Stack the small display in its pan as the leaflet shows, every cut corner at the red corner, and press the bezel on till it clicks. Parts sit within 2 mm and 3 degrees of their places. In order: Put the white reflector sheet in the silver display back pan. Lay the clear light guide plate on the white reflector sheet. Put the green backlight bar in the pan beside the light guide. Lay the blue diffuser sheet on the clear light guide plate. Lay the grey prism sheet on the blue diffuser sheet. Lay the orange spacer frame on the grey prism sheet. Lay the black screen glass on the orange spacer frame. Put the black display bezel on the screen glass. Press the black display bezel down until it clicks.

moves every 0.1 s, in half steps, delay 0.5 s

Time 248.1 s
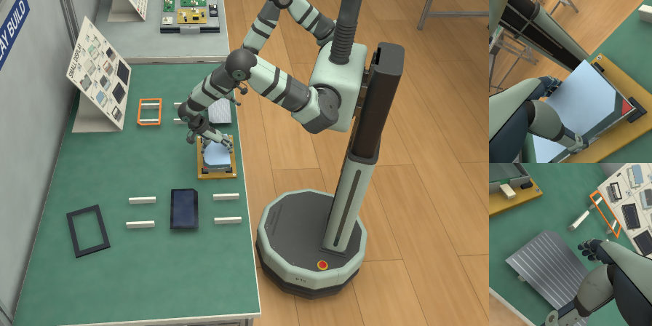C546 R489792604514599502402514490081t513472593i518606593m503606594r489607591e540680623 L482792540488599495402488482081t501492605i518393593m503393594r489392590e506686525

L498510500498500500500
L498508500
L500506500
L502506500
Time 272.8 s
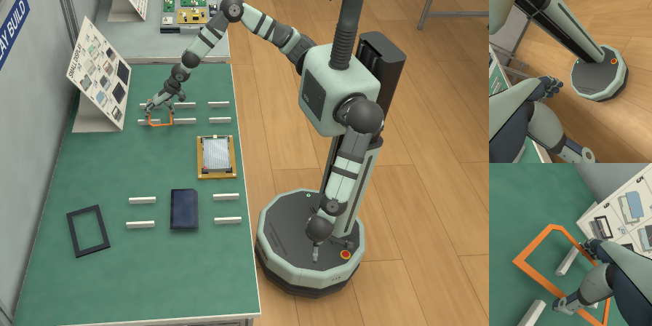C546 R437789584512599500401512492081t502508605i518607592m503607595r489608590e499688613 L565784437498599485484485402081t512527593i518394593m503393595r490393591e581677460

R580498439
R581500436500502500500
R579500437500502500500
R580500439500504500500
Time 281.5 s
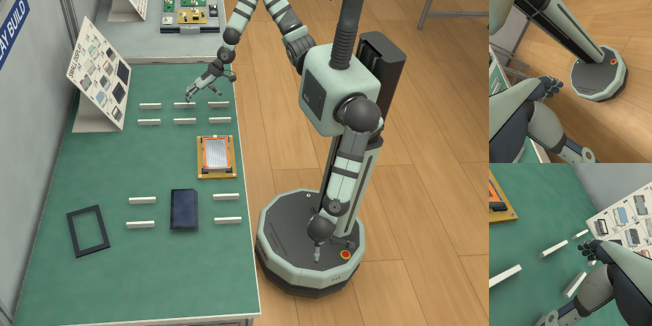C546 R470781605500600500406500465081t513472593i518606593m503607594r490607591e522679652 L566784437498599485483485403081t512527593i518394593m503393595r490393591e579677461

B494525449
B494529442
B494532436
B494534432
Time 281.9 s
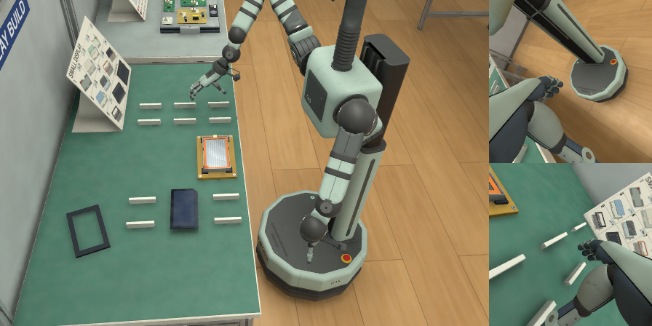C546 R477781611500600500404500472081t513472593i518606593m503607594r490607591e534679653 L559784436497599485476485404081t512527593i518394593m503393595r490393591e573677457

B493536427
B493538423
B493539420
B493540419
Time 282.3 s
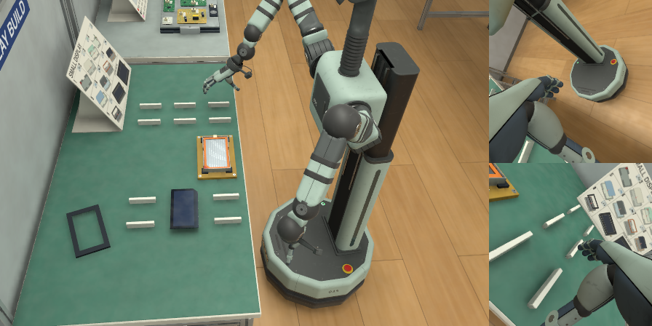C546 R491781620500600500401500488081t513472593i518606593m503607594r490607591e555679652 L544784434495599486461485409081t512527593i518394593m503393595r490393591e561677453

B493541418
B492542417
B492542417
B493541417
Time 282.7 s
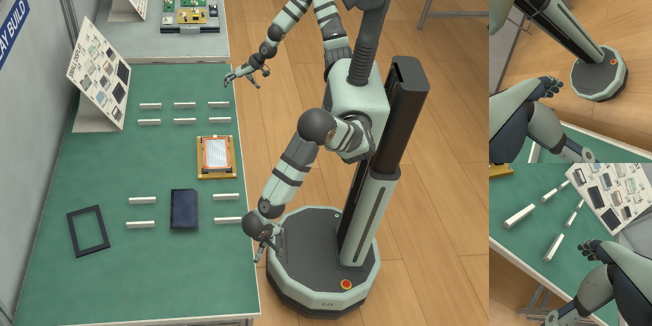C546 R514781628500600500401500511081t513472593i518606593m503607594r490607591e584679645 L523784435492599487442485420081t512527593i518394593m503393595r490393591e544678450

B493540419
B493539422
B493537425
B494535429
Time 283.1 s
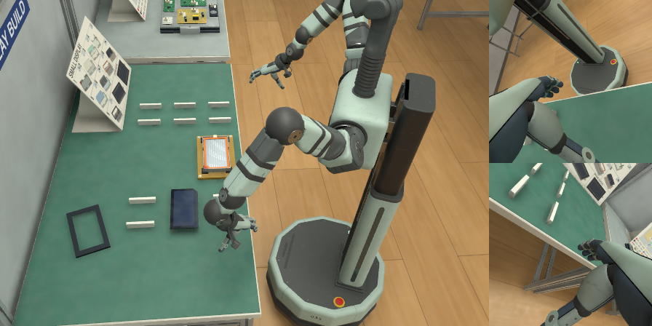C546 R540781631500600500406500535081t513472593i518606593m503607594r490607591e612679630 L501784442489599490424485437081t512527593i518394593m503393595r490393591e524678451

B494533433
B494530439
B494527445
B495524451
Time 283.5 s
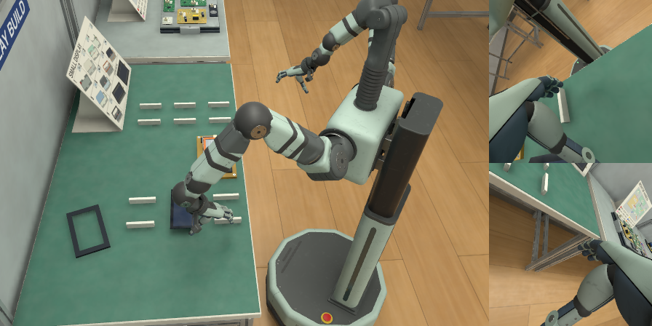C546 R565781628500600500417500556081t513472593i518606593m503607594r490607591e634679610 L482784453487599493411485457081t512527593i518394593m503393595r490393591e507678457

B495521457
B496518464
B497514472
B498510480
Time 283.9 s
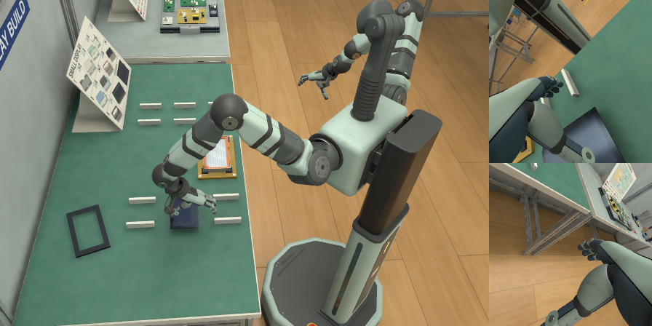C546 R584780621500600500430500572081t513472593i518606593m503607594r490607591e649679591 L468784466486599496404485476081t512527593i518394593m503393595r490393591e494678464

B498506488
hold
hold
hold
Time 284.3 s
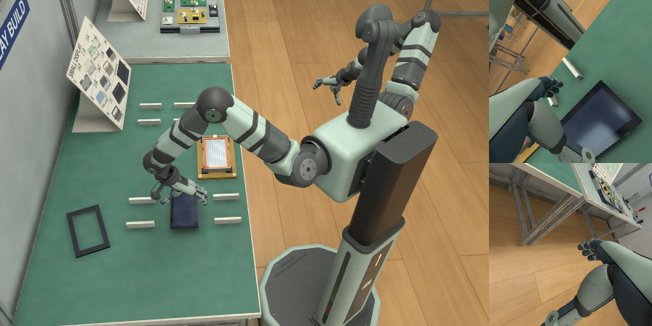C546 R595780614500600500439500580081t513472593i518606593m503607594r490607591e655679578 L462784475485599498402485488081t512527593i518394593m503393595r490393591e488678469

hold
hold
L500502498
L498518499
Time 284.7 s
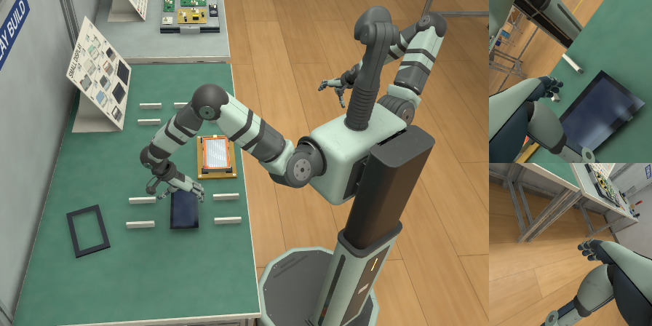C546 R598780613500600500442500581081t513472593i518606593m503607594r490607591e656679575 L460784477485599498402485491081t512527593i518394593m503393595r490393591e487677470

L496534499
L496540499
L496534499499500502500
L498520499
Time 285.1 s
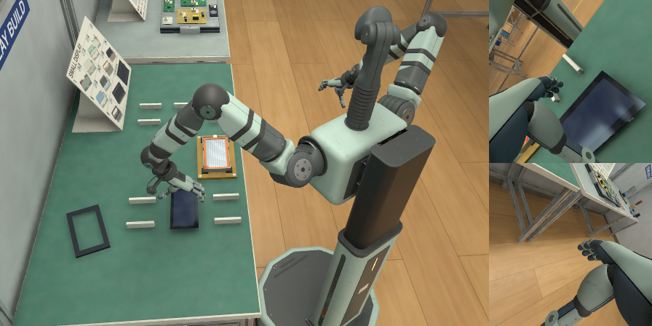C546 R598781613500600500442500581081t513472593i518606593m503607594r490607591e656679575 L460784477485599498402485491081t512527593i518394593m503393595r490393591e487678470

hold
hold
hold
L502506500
